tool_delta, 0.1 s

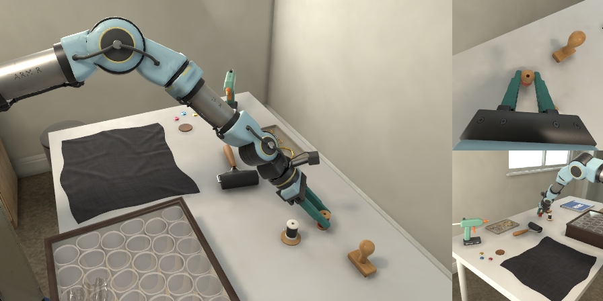R 238 661 641, 68 71 -17, -23 -1 -97, 28. Camera 693, 0 59 81, 100 0 0

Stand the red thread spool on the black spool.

R500500500500501500473
